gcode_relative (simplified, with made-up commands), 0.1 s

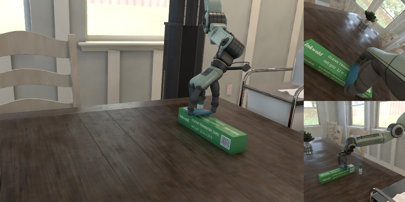R 682 -347 82, 0 -2 -100, 9 -100 2, 59, tips 19 2 149, 19 107 150, 8 54 76, -13 52 68. Camera 1585 -943 428, -88 38 -29, 38 92 5

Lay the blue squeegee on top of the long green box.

G91 G1 X-0.1 Y0.0 Z-1.1 A0.0 B0.0 C0.0 S43.3
